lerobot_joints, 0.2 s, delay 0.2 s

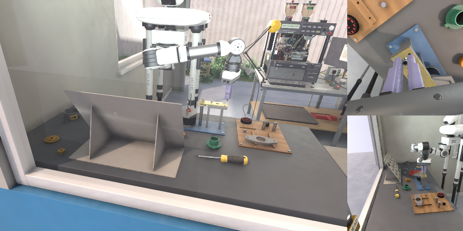R joints 1 101 -77 99 -77 101 -150, 564 379 185, 0 0 -100, 94 -34 0, 9. Torso joints 625. Base. Camera 1536 324 517, -89 -18 -43, -22 97 4
{"j1.pos": 1.3, "j2.pos": 101.1, "j3.pos": -76.8, "j4.pos": 99.0, "j5.pos": -76.8, "j6.pos": 100.8, "j7.pos": -149.7, "grip.pos": 9, "t1.pos": 624.7, "forward.pos": 0.0, "left.pos": 0.0, "turn_left.pos": 0.0}

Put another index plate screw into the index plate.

{"j1.pos": 2.8, "j2.pos": 99.2, "j3.pos": -77.1, "j4.pos": 100.6, "j5.pos": -78.4, "j6.pos": 100.8, "j7.pos": -160.9, "grip.pos": 0, "t1.pos": 624.7, "forward.pos": -0.1, "left.pos": 0.0, "turn_left.pos": 0.0}
